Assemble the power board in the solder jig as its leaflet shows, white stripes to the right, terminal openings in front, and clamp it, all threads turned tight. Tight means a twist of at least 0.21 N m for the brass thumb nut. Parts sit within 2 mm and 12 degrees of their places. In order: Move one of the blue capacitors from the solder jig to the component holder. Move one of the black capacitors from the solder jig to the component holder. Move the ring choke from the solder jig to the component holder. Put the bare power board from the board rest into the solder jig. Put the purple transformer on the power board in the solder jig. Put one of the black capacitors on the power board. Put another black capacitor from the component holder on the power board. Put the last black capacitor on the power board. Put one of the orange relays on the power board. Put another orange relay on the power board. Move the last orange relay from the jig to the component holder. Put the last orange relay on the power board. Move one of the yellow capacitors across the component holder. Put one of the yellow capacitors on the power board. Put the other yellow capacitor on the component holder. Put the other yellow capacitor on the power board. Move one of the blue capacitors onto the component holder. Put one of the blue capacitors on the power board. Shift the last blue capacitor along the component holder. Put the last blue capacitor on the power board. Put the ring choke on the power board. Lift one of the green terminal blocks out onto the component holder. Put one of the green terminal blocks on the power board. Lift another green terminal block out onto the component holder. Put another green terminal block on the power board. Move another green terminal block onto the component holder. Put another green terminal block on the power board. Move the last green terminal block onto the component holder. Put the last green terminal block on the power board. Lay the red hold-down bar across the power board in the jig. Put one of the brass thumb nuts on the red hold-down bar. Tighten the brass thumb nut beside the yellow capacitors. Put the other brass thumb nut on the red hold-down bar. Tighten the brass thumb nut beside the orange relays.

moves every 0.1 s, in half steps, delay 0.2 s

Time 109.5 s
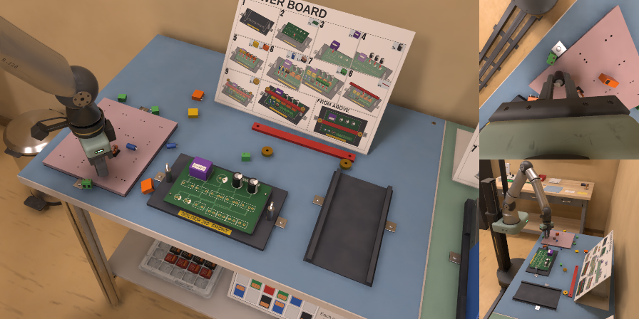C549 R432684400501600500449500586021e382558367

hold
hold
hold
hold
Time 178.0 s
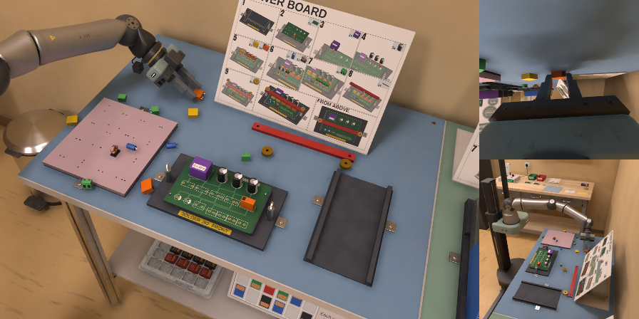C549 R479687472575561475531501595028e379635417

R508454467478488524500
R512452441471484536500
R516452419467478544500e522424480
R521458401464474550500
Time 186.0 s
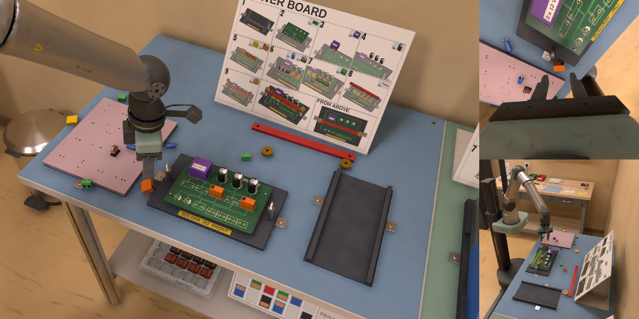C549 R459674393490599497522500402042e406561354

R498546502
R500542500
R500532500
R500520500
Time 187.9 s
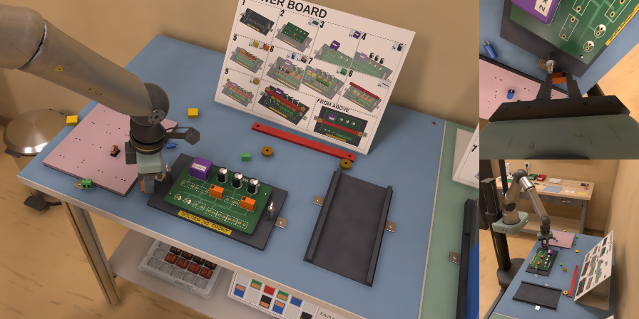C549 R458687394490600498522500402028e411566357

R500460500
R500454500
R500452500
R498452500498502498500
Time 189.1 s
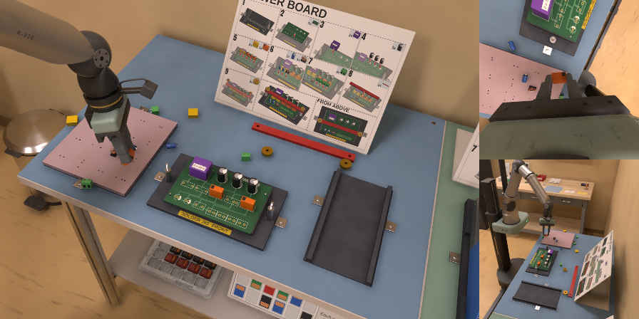C549 R448667397521597487503486401028e386553354

R440508520495518458500
R438512522497518456500
R438520522500518452500
R436528521500518448500
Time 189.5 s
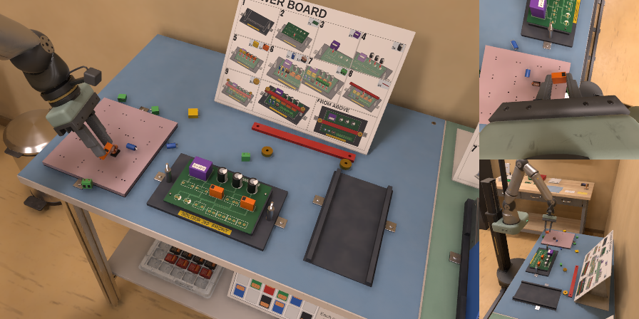C549 R433668402551583477482484403028e370554364

R444536520502516450500
R457540515503514456500
R473536508502510470500
R486530505501506482500
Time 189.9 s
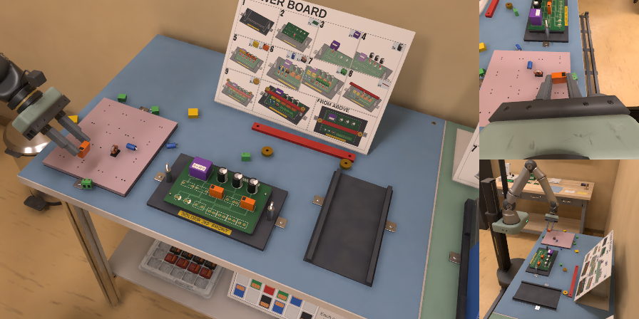C549 R422673406573562471468493406028e358562377

R496522500501502490500
R498516500
hold
hold
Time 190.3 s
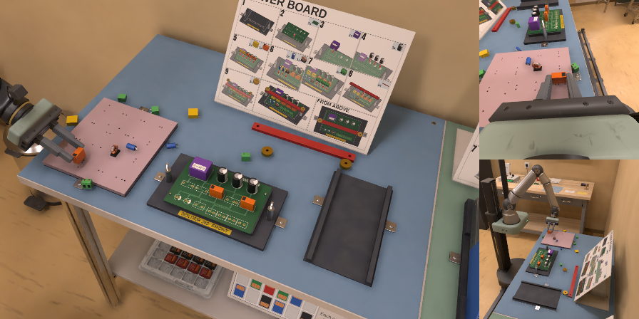C549 R418680407581549468463500407028e351571389

R500500500
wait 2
R500502500500502500500
R500506500
R500506500
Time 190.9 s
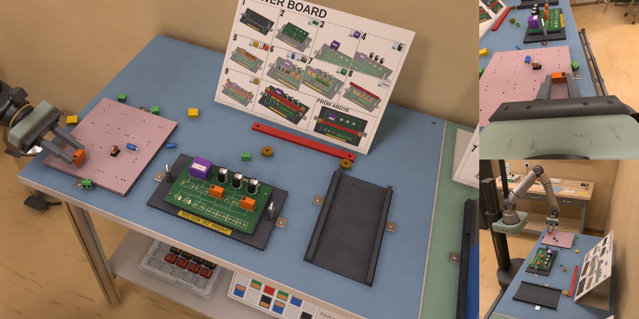C549 R418681407581549468463500407028e351572389

R500504500
R500504500
R500504500
hold
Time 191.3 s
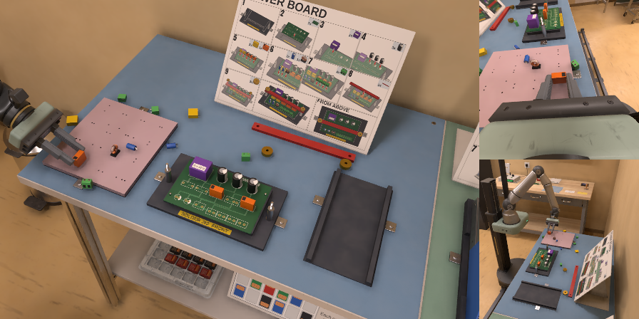C549 R418682407581549467462500408028e351573390

hold
R500502500
R500504500
R500504500
R500504500
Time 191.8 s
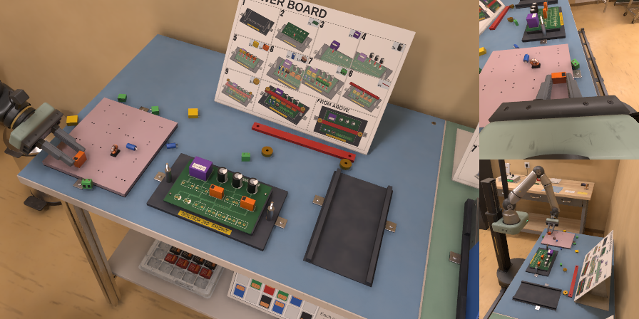C549 R418683407581549467462500408028e351573391

hold
R500502500502500500510
R500502500502500500509
hold
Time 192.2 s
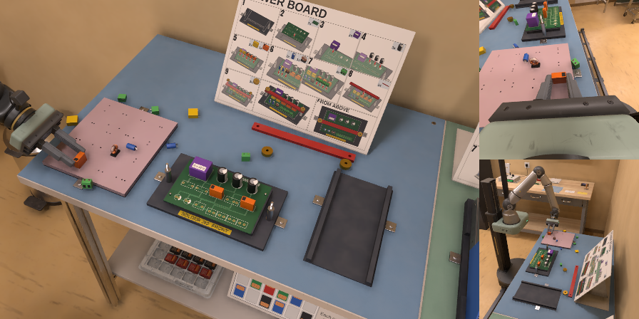C549 R418683407581549467462500408028e351574391

hold
hold
hold
R500494500
R500488500
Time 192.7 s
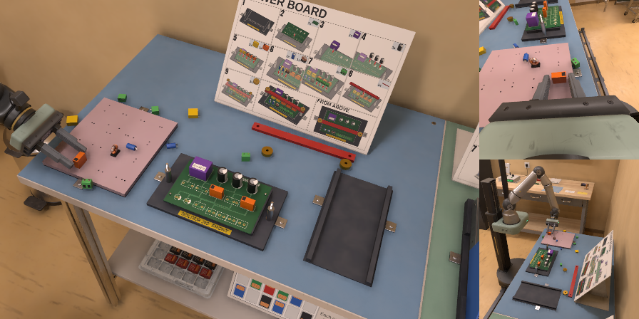C549 R418684407581549467462501408037e351574391

R500480500
R500474500502502500500
R500472500520514505500
R500474498539526513500
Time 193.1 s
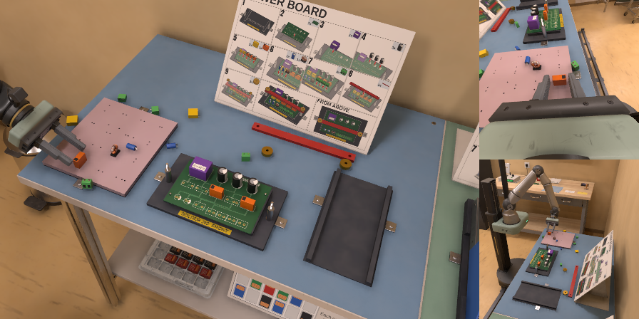C549 R418680407581549467462501408037e351572389

R500480498549534518500
R500486500553542522489
R502492500552546524500
R502494500548550524500
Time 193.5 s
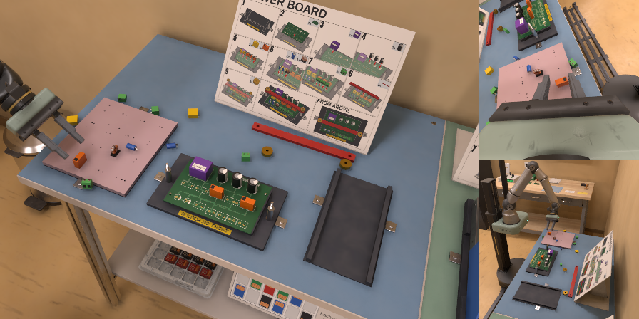C549 R418675407565570469438525425035e358561376

R500496500544554523500
R500498500540556525500
R500502498534558527500
R500506500530560528500
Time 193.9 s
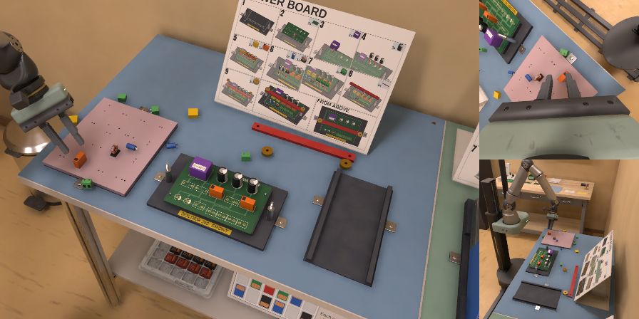C549 R418674407539589476410530467026e366555367

R500508500526562530500
R502508500520560530500
R500512500514552525500
R500516500509542521500
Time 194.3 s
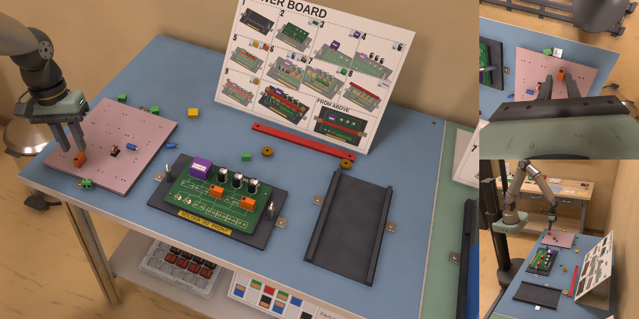C549 R418676407509598484402511517026e375555364

R500514500505524512500
R500510500502510506500
R498506498
hold
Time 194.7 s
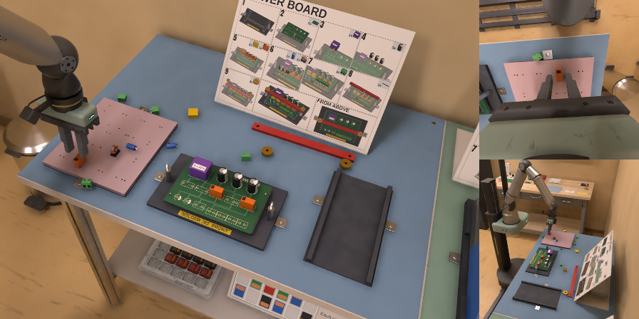C549 R418678407495599488407500537026e379556365

R500500500
hold
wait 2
R500508500500498500500
R502518500500496500500
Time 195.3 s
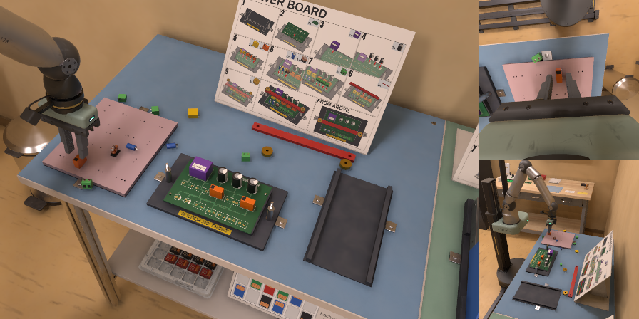C549 R418679407495599488407500538026e379556365

R502526502500496500500
R500530500
R500522500
R500512500
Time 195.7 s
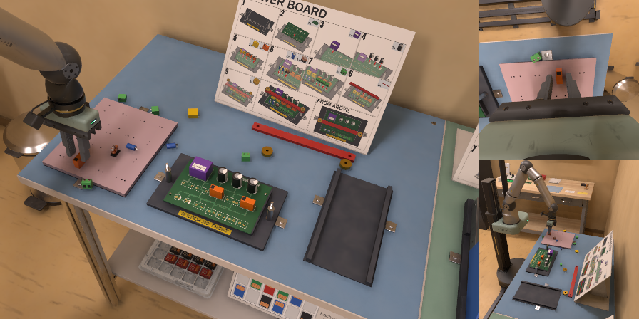C549 R418683407495599487406500535026e381558369

R500506500
hold
hold
R500500500500500500474
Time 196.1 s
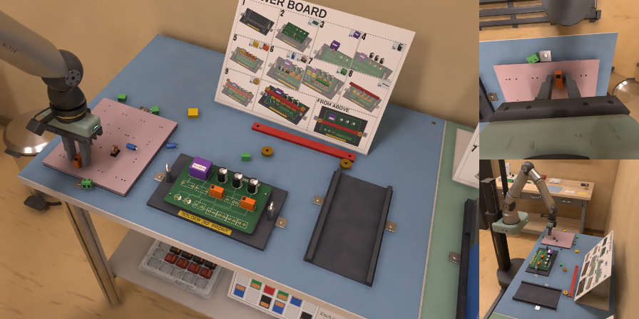C549 R418686407495599487406500535026e382559370

hold
hold
hold
hold
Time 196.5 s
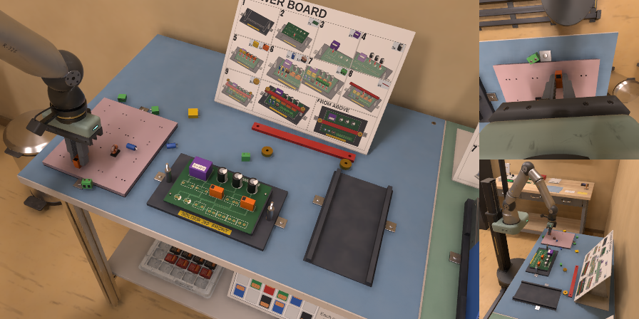C549 R418686407495599487406500535012e382559370

hold
R500492500
R502486500
R504478498502506500500
R510470497502514498500
R529462492500526498500
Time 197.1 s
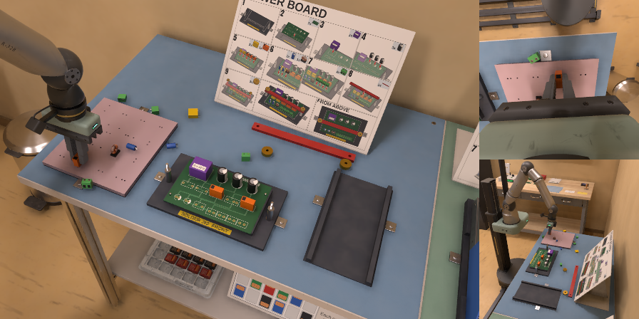C549 R418684407495599488407500536012e381558368

R551460486500536498500
R580462478502546498500
R600464473504552498500e526506498
R614472470502554498500
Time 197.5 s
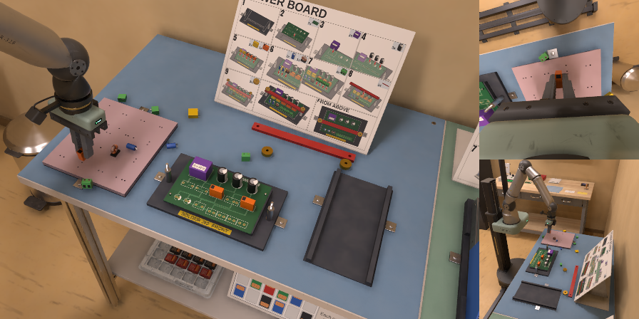C549 R427675404494599490417501556012e382556364

R619480469500554498500
R623486467502556500500
R625492467502556500500
R623496467502554500500
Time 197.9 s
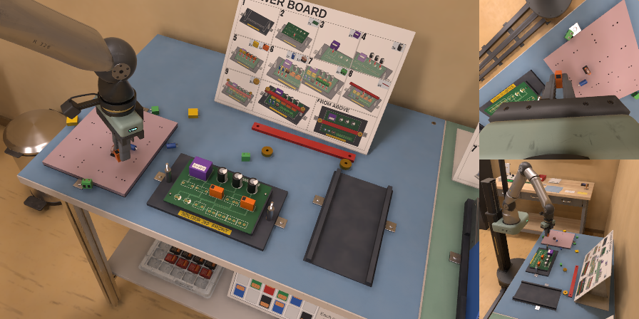C549 R452669398492600494447501585012e393561366

R623500467500554500500
R621506467500556502500
R616512470500556502500
R602516473500552502500
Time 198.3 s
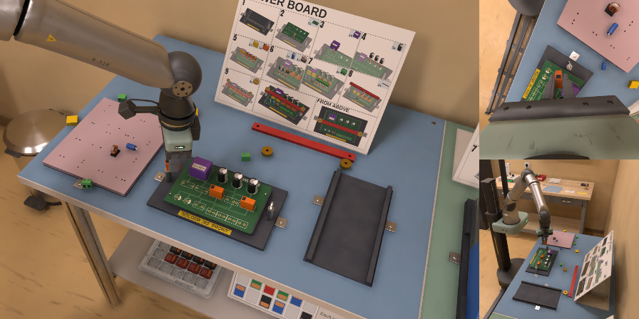C549 R480669390489599499488500599012e410572370

R584520476500546502500
R559528484500540502500
R539534491500534502500
R518534495500520500500
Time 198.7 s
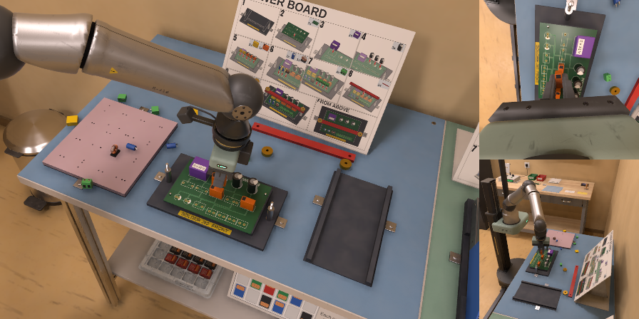C549 R501673384487599503526501597012e425586369

R504532498
R500524500
R500518500
hold
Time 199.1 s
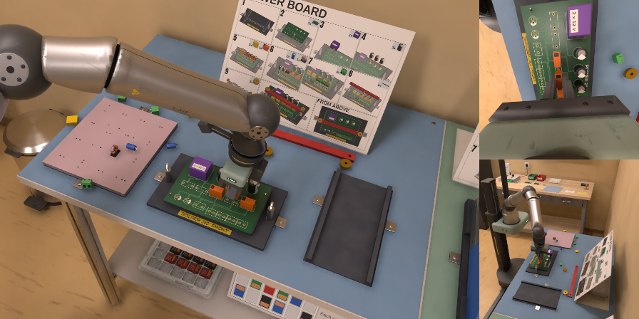C549 R504680384487599505538501593012e428590370

hold
hold
R500500500
hold
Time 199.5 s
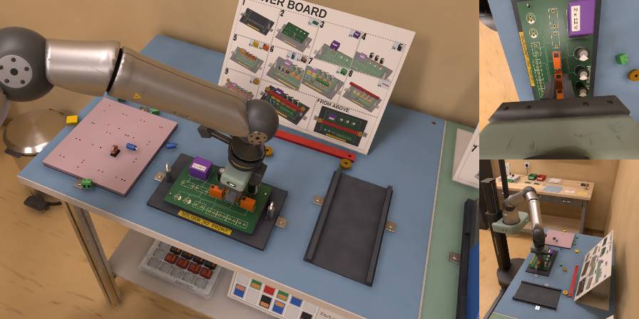C549 R504681384487599505537501593012e428591370

hold
R500502498502500500500
hold
R500502498
hold
R500504500
hold
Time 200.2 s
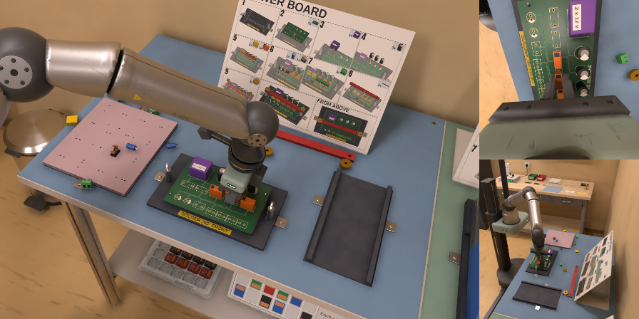C549 R504682383487599505537500593012e428590370

R500504502
R500504500
hold
hold
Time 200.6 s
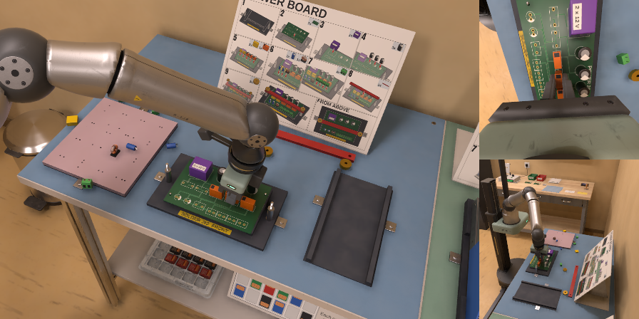C549 R504683383487599505538500593012e429591370

hold
R500502500
R500504500
R500504502
R500504500
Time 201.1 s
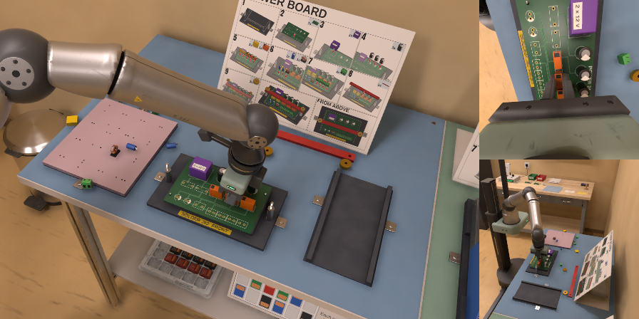C549 R504683383487599505537500593012e429591370

R500502500
R500502500500500500510
R500502500500500500509
hold
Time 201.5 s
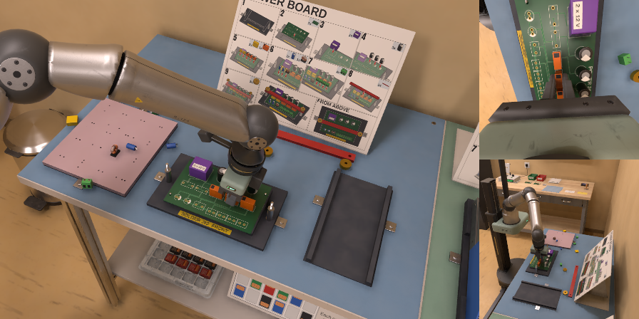C549 R504684383487599505538500593021e429591370

hold
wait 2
R500494500
R500486500
R500476500
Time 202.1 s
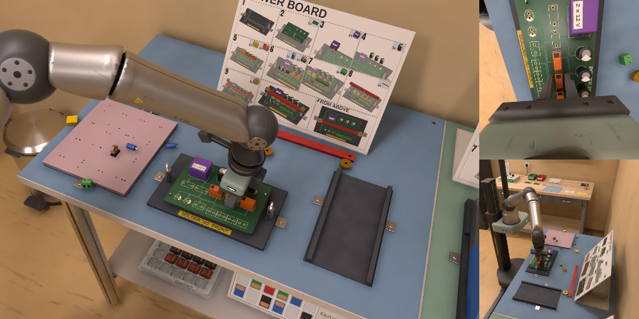C549 R504684383487599505538500593021e429591370

R498470502500496500500
R490464505502486498500
R479462513502474496500e474470504
R458464525502462496500e459460509
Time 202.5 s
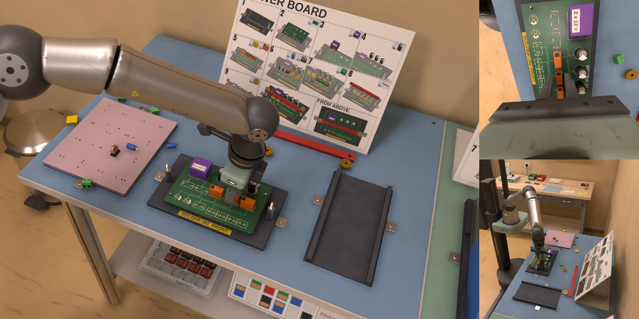C549 R503677384487599506533499594021e427588369

R439470538504454496513e447452508
R420474546504448494500e435444505
R406478555504444494500
R397482563502442494500
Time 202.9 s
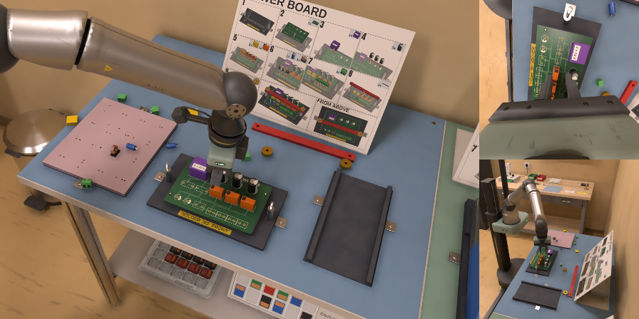C549 R493671390489599505505496600034e419580370

R395486563502444494500
R395490565502444496500
R395492563502446496500
R393494564502446496500
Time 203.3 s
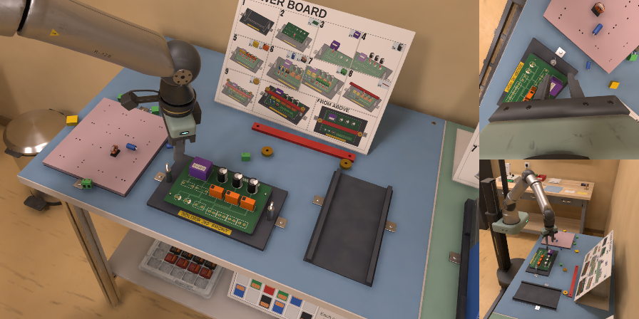C549 R468667405492600503457494590034e400566370

R393496564502446496500
R395498565502446496500
R393502564502446496500
R393504564500444496500
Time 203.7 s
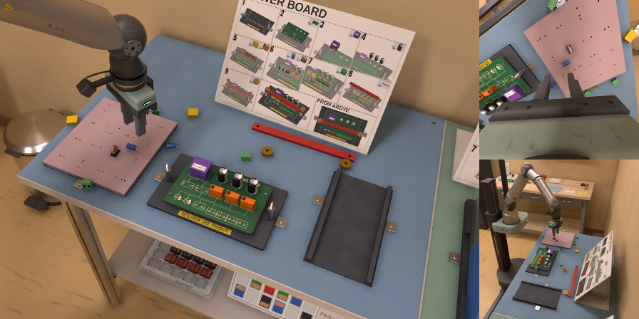C549 R444666420495600502423495564034e388560369

R395506565500444496500
R397508563500444496500
R401512559500444496500
R414516552500446498500
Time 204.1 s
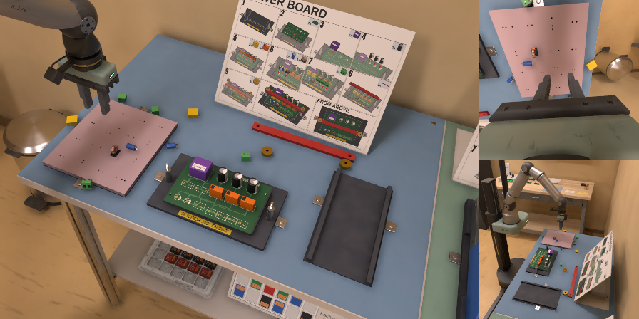C549 R423667432497600501405497531034e381559370

R431518541500452498500
R452518529500460498500
R471520518500468498500
R485516509500480500500
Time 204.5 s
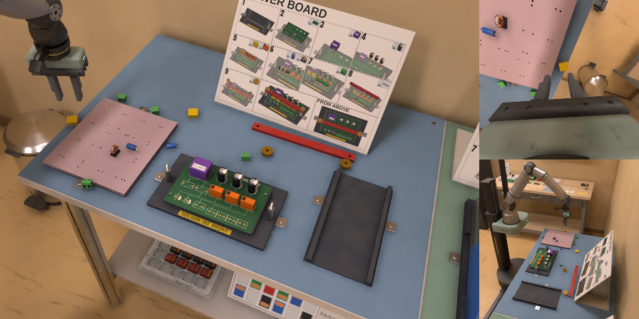C549 R405671443500600500401500489034e376561375

R494512504500492500500
R500508500
hold
hold
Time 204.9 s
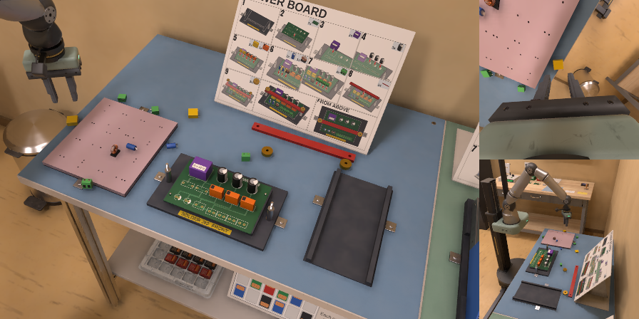C549 R403674445500600500402500479034e376562376

hold
hold
R502498502e494502504
R502502504
R502518504
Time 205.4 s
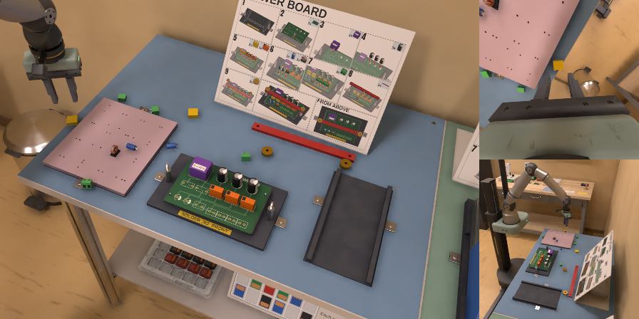C549 R403674444500600500402500480034e376562376

R502532502
R500534500
R500528498
R500520500
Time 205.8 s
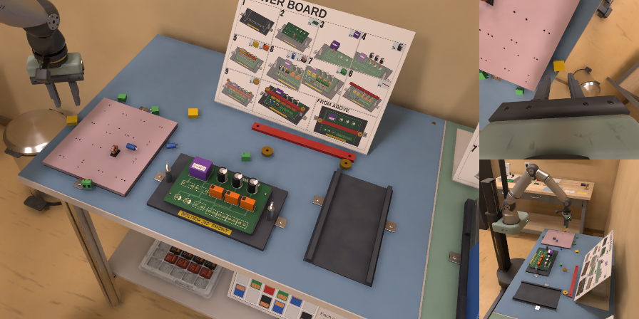C549 R403680445500600500402500480034e376564380

R500512500
hold
hold
hold
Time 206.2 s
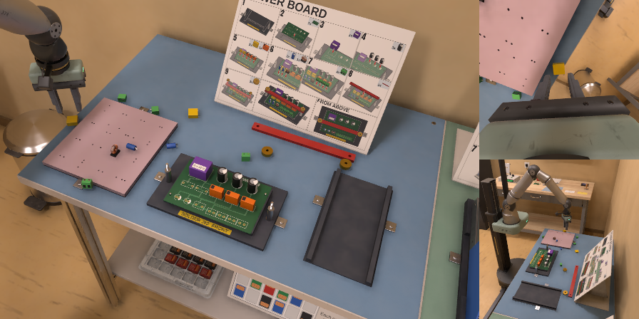C549 R403683445500600500402500480034e377566381

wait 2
R500508502
R500518502
R500526500
R500530500
R500524500
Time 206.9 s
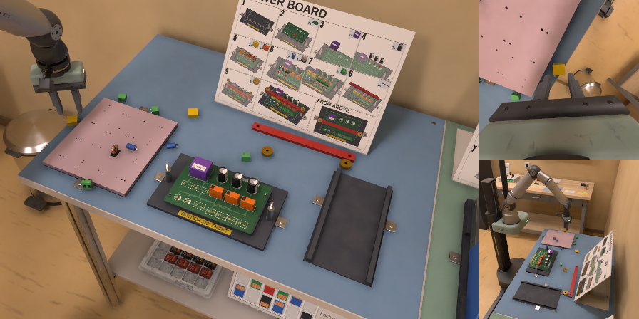C549 R403685445500600500402500480034e377567382

R500514500
hold
hold
R500500500498500500466
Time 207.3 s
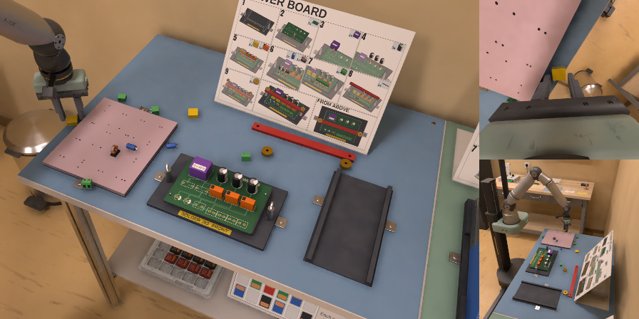C549 R403690445500600500402500480034e378569384

hold
R500500500500500500500
hold
hold
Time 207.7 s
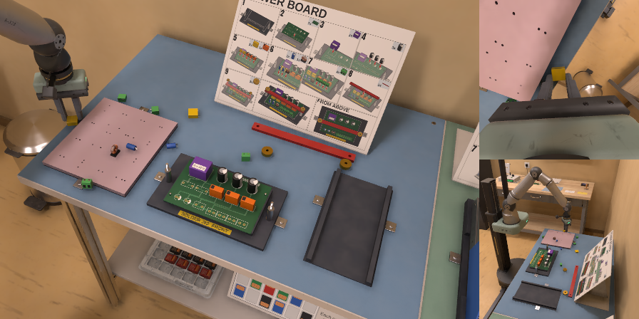C549 R403690445500600499402500480025e378569385

hold
R500496500
R500490500
R500480500
R502474500
